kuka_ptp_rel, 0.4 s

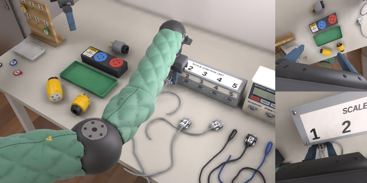R joints 81 7 -90 57 83 -83 15, 961 85 844, 0 0 -100, 58 -82 0, 31. L joints 85 60 -76 119 92 -100 59, 668 296 1068, 0 0 -100, 0 -100 0, 110. Torso joints 661. Camera 608 -632 1659, 20 64 -74, 94 -35 -5

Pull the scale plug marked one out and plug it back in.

R: PTP_REL {A1 -0.06, A2 -0.92, A3 0.12, A4 -1.80, A5 0.02, A6 -0.01, A7 -0.91}
R: GRIP(21.3)
L: PTP_REL {A1 -0.06, A2 0.00, A3 -0.03, A4 -0.17, A5 -0.03, A6 0.05, A7 -0.16}
